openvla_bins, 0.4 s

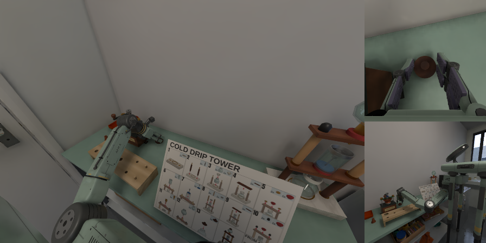R -154 96 767, 41 38 83, 75 38 -54, 46. Base. Camera 1348, 0 -82 -57

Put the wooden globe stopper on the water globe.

128 131 130 128 128 128 69 128 128 128
